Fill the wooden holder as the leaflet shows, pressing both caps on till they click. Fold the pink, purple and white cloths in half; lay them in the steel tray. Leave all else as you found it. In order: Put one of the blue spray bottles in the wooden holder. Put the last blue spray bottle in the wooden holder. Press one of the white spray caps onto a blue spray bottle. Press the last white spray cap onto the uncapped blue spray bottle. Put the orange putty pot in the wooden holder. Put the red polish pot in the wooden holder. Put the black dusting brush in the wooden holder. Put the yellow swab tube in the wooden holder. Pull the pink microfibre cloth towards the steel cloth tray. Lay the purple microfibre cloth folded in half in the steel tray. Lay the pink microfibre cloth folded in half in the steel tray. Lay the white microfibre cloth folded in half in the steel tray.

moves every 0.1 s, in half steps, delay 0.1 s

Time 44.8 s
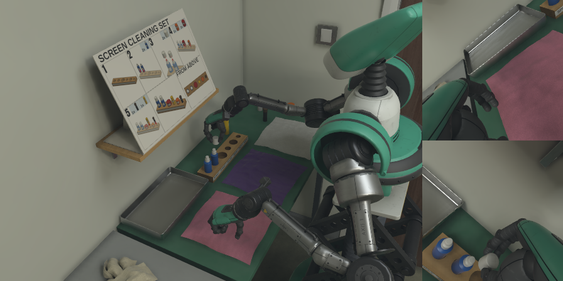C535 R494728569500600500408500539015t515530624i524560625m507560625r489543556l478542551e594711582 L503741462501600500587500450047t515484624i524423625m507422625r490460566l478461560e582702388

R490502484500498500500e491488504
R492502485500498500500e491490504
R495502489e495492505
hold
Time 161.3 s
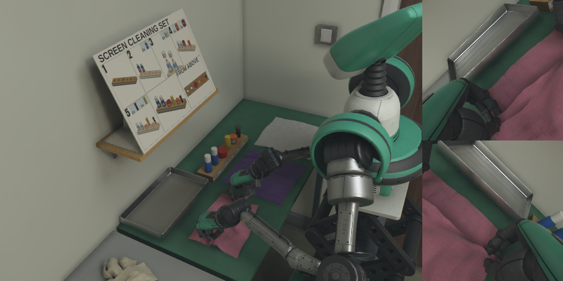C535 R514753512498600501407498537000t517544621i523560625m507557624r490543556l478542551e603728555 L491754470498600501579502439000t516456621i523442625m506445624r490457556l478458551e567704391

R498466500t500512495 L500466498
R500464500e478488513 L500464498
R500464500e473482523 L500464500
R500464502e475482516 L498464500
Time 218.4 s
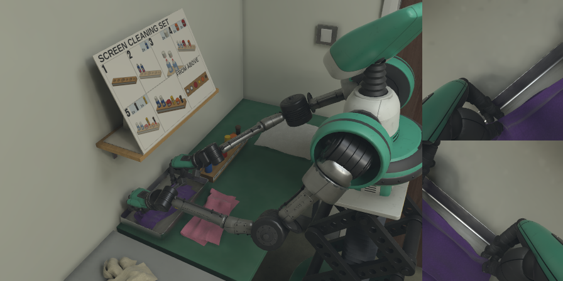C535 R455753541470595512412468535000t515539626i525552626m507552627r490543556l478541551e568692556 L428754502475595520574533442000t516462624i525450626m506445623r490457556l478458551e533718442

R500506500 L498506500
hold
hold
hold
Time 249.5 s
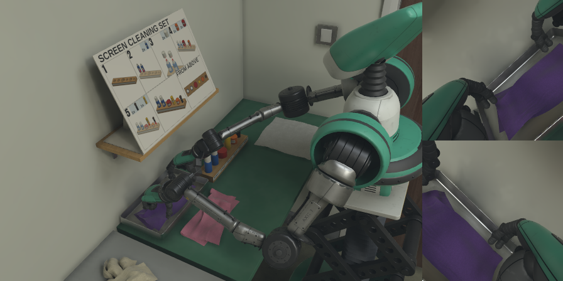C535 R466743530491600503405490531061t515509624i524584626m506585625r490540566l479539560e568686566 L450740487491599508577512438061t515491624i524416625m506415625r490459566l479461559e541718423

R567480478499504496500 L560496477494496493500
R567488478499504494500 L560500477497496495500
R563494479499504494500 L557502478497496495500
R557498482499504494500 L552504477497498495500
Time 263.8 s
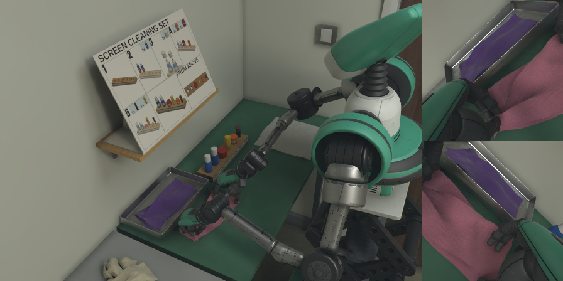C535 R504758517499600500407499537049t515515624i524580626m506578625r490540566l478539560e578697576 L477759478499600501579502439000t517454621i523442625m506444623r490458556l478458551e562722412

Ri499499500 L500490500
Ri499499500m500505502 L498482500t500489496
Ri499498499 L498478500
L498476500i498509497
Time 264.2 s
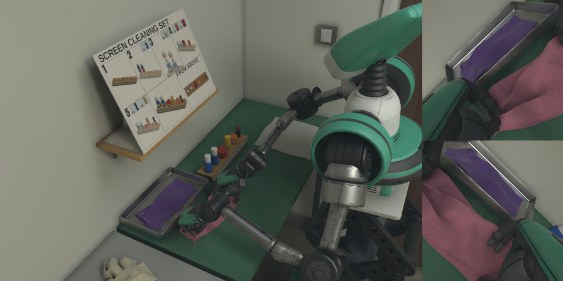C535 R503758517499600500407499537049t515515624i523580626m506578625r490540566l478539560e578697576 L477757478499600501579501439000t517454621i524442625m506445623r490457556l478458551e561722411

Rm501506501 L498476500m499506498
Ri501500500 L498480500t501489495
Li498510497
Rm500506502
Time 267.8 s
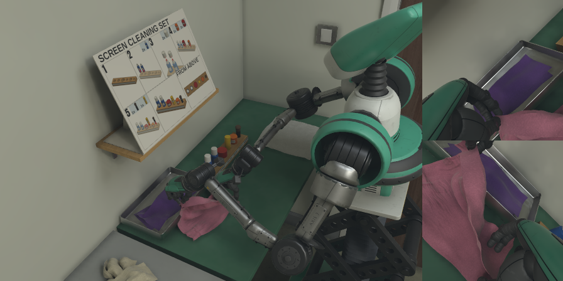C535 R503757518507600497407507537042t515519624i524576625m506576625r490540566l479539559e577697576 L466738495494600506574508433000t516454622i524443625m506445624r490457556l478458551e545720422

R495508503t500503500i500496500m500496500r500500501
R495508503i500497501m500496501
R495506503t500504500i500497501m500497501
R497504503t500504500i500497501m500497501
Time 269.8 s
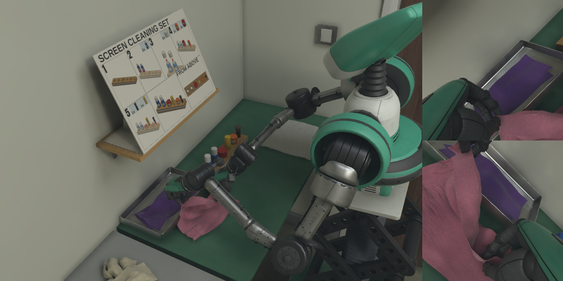C535 R499757519508600497407509537000t515539624i524552626m506553625r490540566l478539560e576696575 L466739495494600506574508433000t516454622i524443625m506445624r490457556l478458551e545720422

Rt500505500m500495500
Rt500506500m500495499
Ri499499499m500497498
Rt501513495i498494498m499493496r500500498l501500498
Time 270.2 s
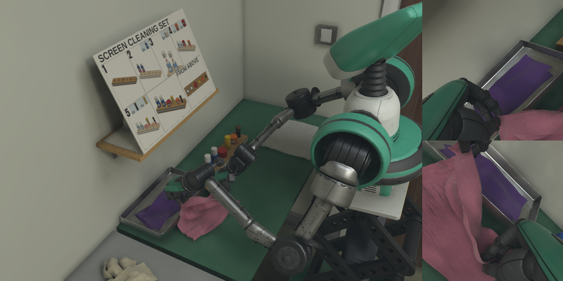C535 R499757519508600497407509537000t515539626i524550625m506550627r490540566l478539560e576696575 L466739495494600506574508433000t516454622i524443625m506445624r490457556l478458551e545720422

Rt502521491i497490496m499489494r500500497l501500497
Rt503525489i496487495m498487493
Rr500500497l501500497
Rr500500497
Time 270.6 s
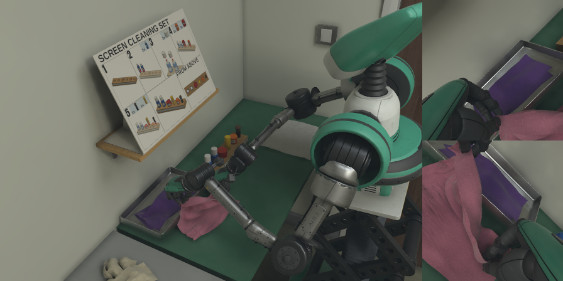C535 R499757519508600497407509537000t516540625i524548625m508549626r490540563l479539557e576696575 L466739495494600506574508433000t516454622i524443625m506445624r490457556l478458551e545720422

Rl501500497
Rr500500497
R500494500500500502500l500500498 L501496498500500502500
R500486500503500505500r500501497l500500498 L504492493502498501500
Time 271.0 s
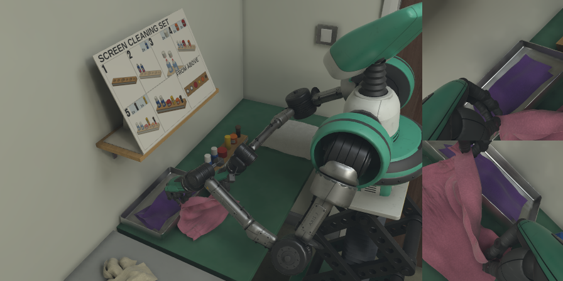C535 R499757519508600497407509537000t515540625i524547625m508549626r491540560l480539554e576696575 L466739495494600506574508433000t516454622i524443625m506445624r490457556l478458551e545720422

R500480500504500507500l500501498 L505486488503498503500
R500476498504500509500 L507482486503498503500
R498470499505500511500r499501498l500501499 L508480484503498503500
R496466501505500513500l500501499 L510478481505498505500
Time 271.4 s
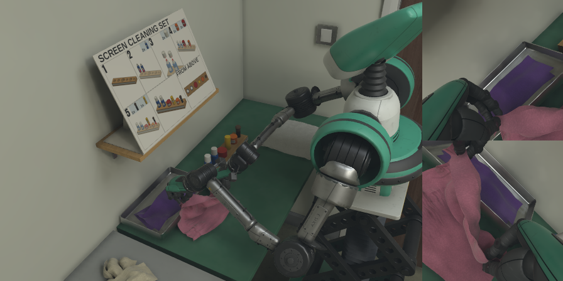C535 R499754519503600499407503537000t515540625i524547625m508549626r491541558l479540552e576695576 L467736493492599507574511434000t516454622i524443625m506445624r490457556l478458551e546720420

R496462501506500515500r499501499e496482511 L510476481505498505500
R496458499506500517500r500502499l500501499 L508474480505498505500
R496452499508500517500 L506470480506498507500
R496450501508500517500 L502468481506498507500
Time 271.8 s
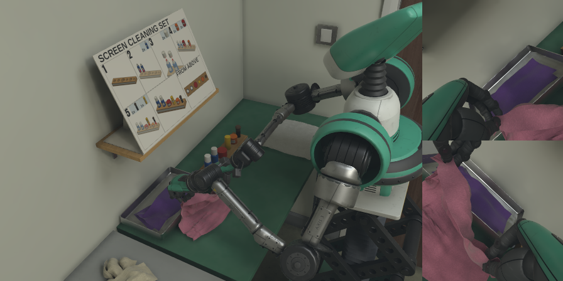C535 R498746519492600503407492537000t516540625i524547625m508549626r490542556l479541551e576692578 L468731490488599510575516436000t516454622i524443625m506445624r490457556l478458551e549720417

R492446502508500519500 L500466482508496508500
R490442502509500520500 L496464482511496512500
R488440503509500520500e491476506 L494464483511498514500
R486436503509500520500e491472506 L494462483512498516500
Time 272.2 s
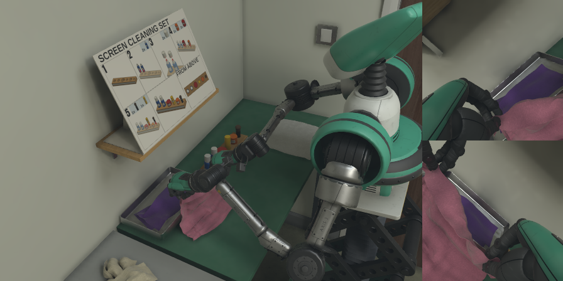C535 R495733520477597509410476536000t516540625i524547625m508549626r490543556l478541551e574688579 L468723486480596517575526439000t516454622i524443625m506445624r490457556l478458551e554720413

R486438503509500520500e493474504 L494460483512498518500
R486436503509500520500e495476503 L494458483514496517500
R488438503507500521500e495476503 L497460486514496515500
R489440505507500521500e495478503 L498460490512498516500
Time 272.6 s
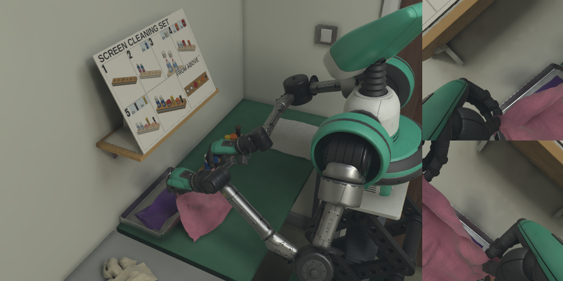C535 R492722520465593514414462534000t516539625i524547625m508549626r490543556l478541551e573684580 L466716483470592524572539443000t516454622i524443625m506445624r490457556l478458551e557721412

R491442504508500519500e495478503 L499462494511500514500
R493446504508500517500e495480503 L499462496511500514500
R493448504506500515500e495480503 L498464499509498512500
R493452504505500513500e497482503 L498466500509500512500
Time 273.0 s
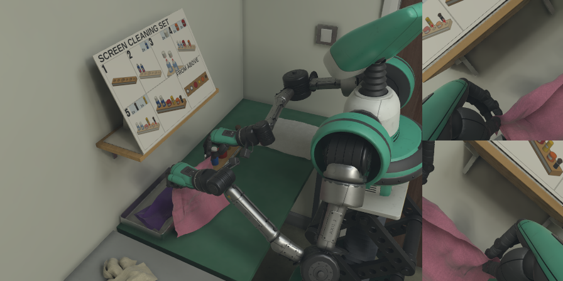C535 R490709521453586519420449532000t515539625i524547625m508549626r490543556l478541551e572679581 L466708481460586532568551447000t516455622i524443625m506445623r490457556l478458551e560722413

R495456503505500513500e499482504 L498466500509500510500
R497460503505500511500m497488494 L498470500509500510500
R497464503505500511500 L498474500506500509500
R496468501504500509500 L498476500506500507500
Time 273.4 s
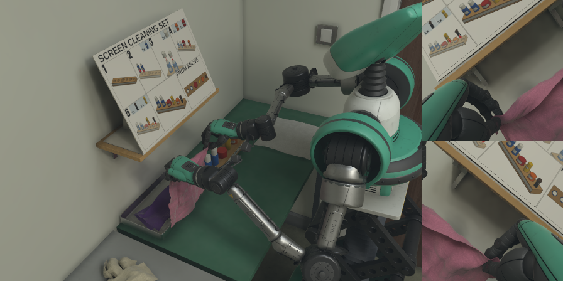C535 R489699522445580522425441530000t515539625i524547625m507548626r490543556l478541551e572675582 L465700482453580537563560451000t516455622i524443625m506445623r490457556l478458551e561723414

R498474500504500507500 L498478500506500507500
R498478500501500506500 L498482500503500505500
R500486502501500504500 L498490500503500503500
R500494502
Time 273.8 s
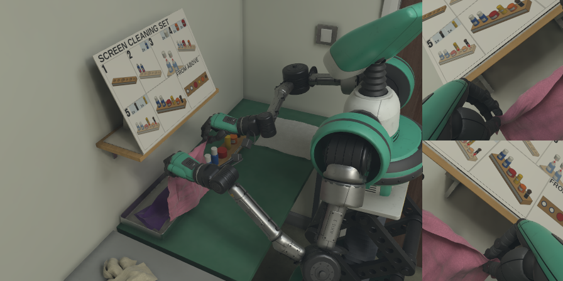C535 R488694522441577524428436528000t515540625i524547625m506547626r490543556l478541551e571674582 L464696482450577539561564453000t516455622i524443625m506445623r490457556l478458551e560723414

L500500500
Lt501487494
hold
hold
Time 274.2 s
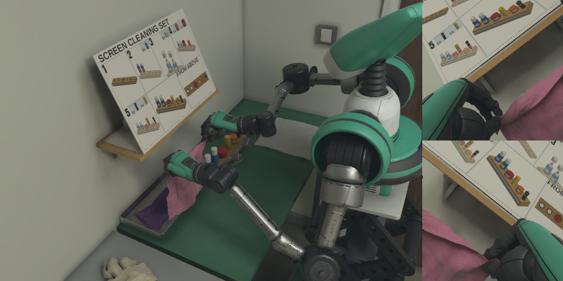C535 R488694522441577524429436528000t515540625i524547625m506547626r490543556l478541551e572674582 L464696482449576540560565453000t516455622i524443625m506445623r490457556l478458551e561723414

hold
L502498500
hold
L502498500
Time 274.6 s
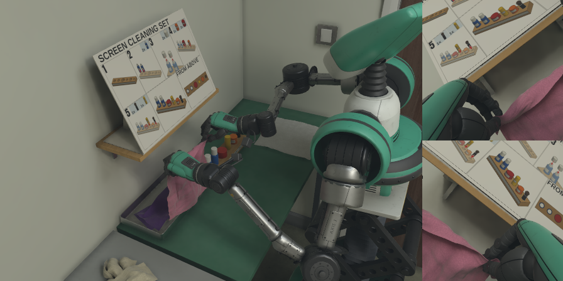C535 R488694522441577524429436528000t515540625i524547625m506547626r490543556l478541551e572674582 L464696482449576540560565453000t516455622i524443625m506445623r490457556l478458551e561723414

hold
hold
hold
hold
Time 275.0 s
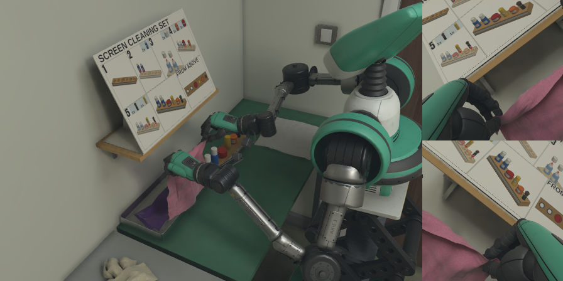C535 R488694522441577524429436528000t515540625i524547625m506547626r490543556l478541551e572674582 L464696482449576540560565453000t516455622i524443625m506445623r490457556l478458551e561723414

hold
hold
hold
hold
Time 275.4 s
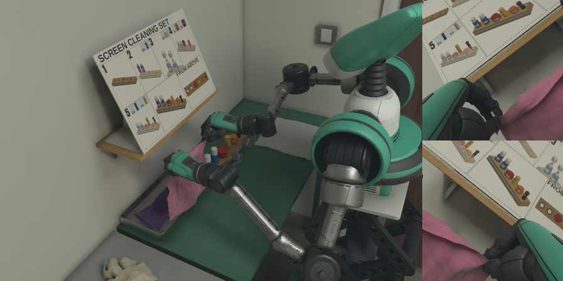C535 R488694522441577524429436528000t515540625i524547625m506547626r490543556l478541551e572674582 L464696482449576540560564453000t516455622i524443625m506445623r490457556l478458551e561723414

hold
hold
hold
R494498501 L497500503
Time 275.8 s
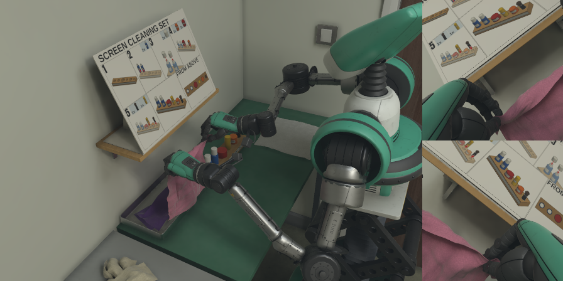C535 R488694522441577524429436528000t515540625i524547625m506547626r490543556l478541551e572674582 L464696482449576540560564453000t516455622i524443625m506445623r490457556l478458551e561723414

R489500505 L491500506
R485500508 L486502510
R484500510 L484504510498500500500
R482500512e500494502 L484508510
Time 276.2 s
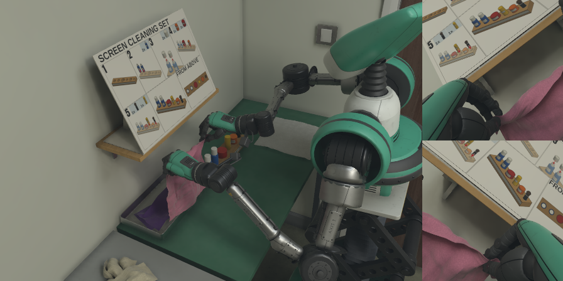C535 R486694523441577524429436528000t515540625i524547625m506547626r490543556l478541551e571674582 L462696483449577540561564453000t516455622i524443625m506445623r490457556l478458551e558723415

R482504512500500502500e500494502 L484510510
R484508510 L486516510
R486518510 L488524509
R486524510 L487530507
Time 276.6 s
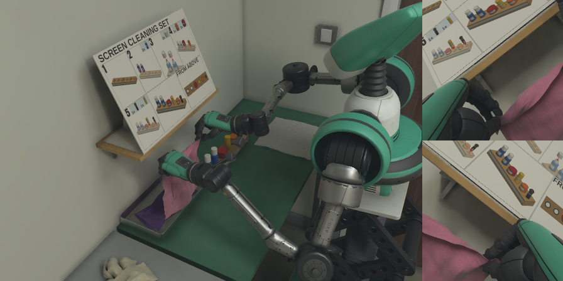C535 R482695526440576524429435528000t515540625i524547625m506547626r490543556l478541551e572674582 L459699485449577539560564453000t516455622i524443625m506445623r490457556l478458551e557723416

R484530510 L485532508
R482530510 L484530510
R482528510498500499500 L482528510
R482526510 L480528513500500498500
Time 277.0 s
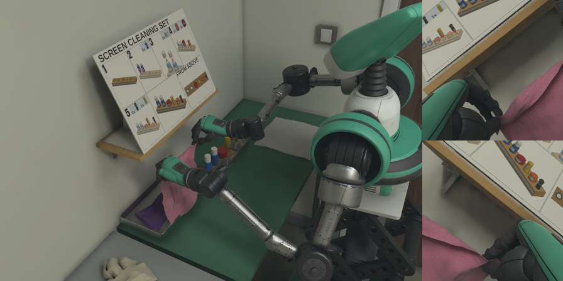C535 R478701528440576524429435528000t515540625i524547625m506547626r490543556l478541551e572676581 L456705487449577539560564453000t516455622i524443625m506445623r490457556l478458551e557724418

R480524511499500496500 L478526513497500497500
R478522513e497500495 L477522514
R478520513500500498500 L476518512498500499500
R478516513498500499500 L478518513
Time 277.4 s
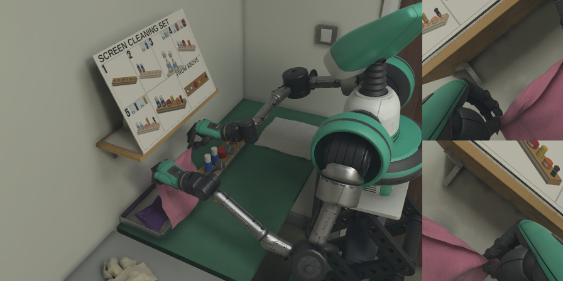C535 R474706530442578524428437529000t515540625i524547625m506547626r490543556l478541551e572677580 L451711490451578538562562452000t516455622i524443625m506445623r490457556l478458551e554724420

R480516513497500497500 L478516513498500499500
R480512511 L480512513
R482510510 L482510510500500498500
R486508510 L484508510500500498500
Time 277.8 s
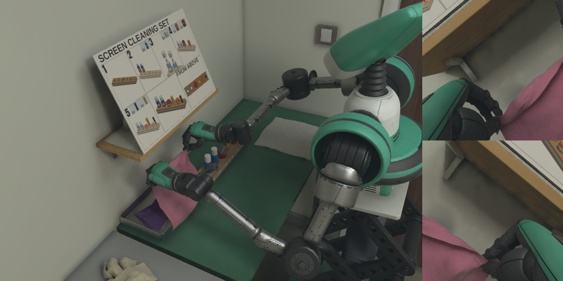C535 R469709533443579523427439530000t515540625i524547625m506547626r490543556l478541551e571678579 L447714492452579537562561451000t516455622i524443625m506445623r490457556l478458551e550723422

R490506509500500498500 L487506507
R493502504 L493502504
hold
hold
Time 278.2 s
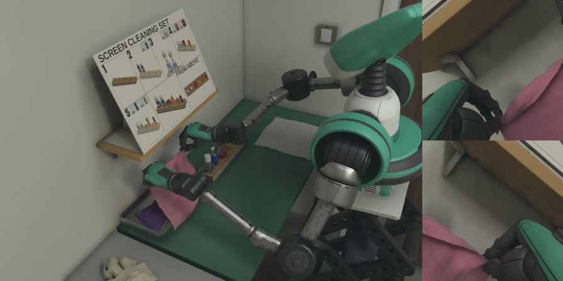C535 R467710534444580523426440530000t515540625i524547625m506547626r490543556l478541551e571679579 L444715493452580537563560451000t516455622i524443625m506445623r490457556l478458551e549723423

hold
hold
hold
R502500501
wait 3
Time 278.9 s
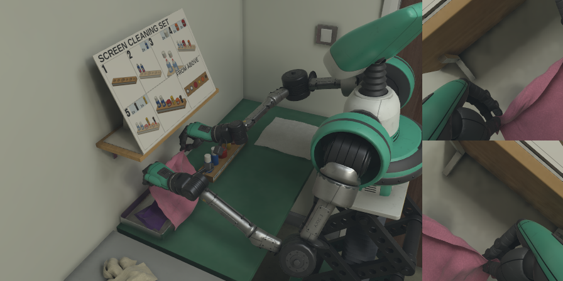C535 R468710534444580523426440530000t515540625i524547625m506547626r490543556l478541551e571679579 L444715493452580537563560451000t516455622i524443625m506445623r490457556l478458551e549723423

R495498503 L495498505e495504512
R487496507 L486496510
R478494513 L478494513
R473494517e495488495 L473492515
R469496518 L469494518
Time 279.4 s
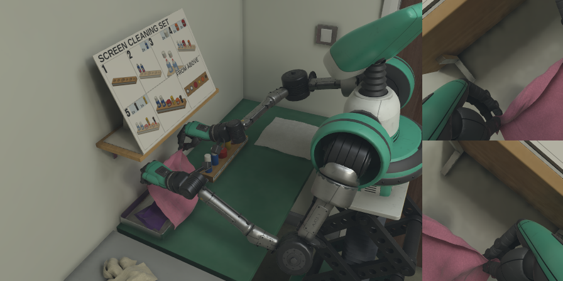C535 R464710536444580523426440530000t515540625i524547625m506547626r490543556l478541551e570678578 L441714495452580537563560451000t516455622i524443625m506445623r490457556l478458551e545723427

R467498518 L466496520500500498500
R468502520 L466498522
R468504520 L466502522
R469508518498500499500 L470506520
